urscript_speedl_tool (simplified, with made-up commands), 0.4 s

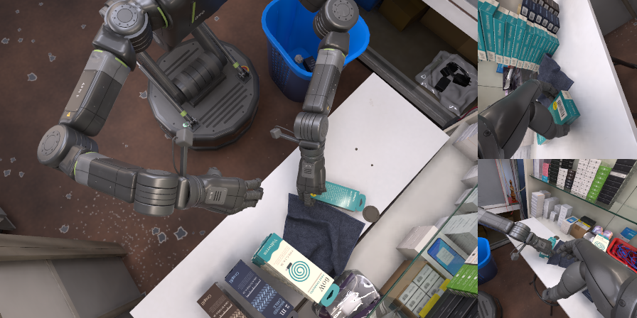R -2 787 158, 17 90 40, 95 -4 -30, 85, tips 15 -3 124, 21 97 125, 4 97 125, -12 98 122, -27 94 107. L 223 1045 179, 41 90 -15, 31 2 95, 57, tips 15 -10 124, 24 -82 126, 6 -82 125, -9 -41 58, -21 -40 52. Camera 1066, 1 97 25, 100 -1 0

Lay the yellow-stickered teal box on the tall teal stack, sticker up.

right: speedl(in_tool([-0.008, 0.095, 0.014, 0.06, 0.00, -0.13]), a=5)
right: rq_move(28)
right: set_thumb([0.000, 0.000, 0.000])
right: set_index([0.000, 0.000, 0.000])
right: set_middle([0.000, 0.000, 0.000])
right: set_ring([0.000, 0.000, 0.000])
right: set_little([0.000, 0.000, 0.000])
left: speedl(in_tool([-0.042, 0.023, -0.128, 0.19, -0.02, 0.36]), a=5)
left: rq_move(144)
left: set_thumb([0.000, 0.000, 0.000])
left: set_index([0.000, 0.000, 0.000])
left: set_middle([0.000, 0.000, 0.000])
left: set_ring([-0.002, -0.002, -0.001])
left: set_little([-0.001, -0.003, -0.003])
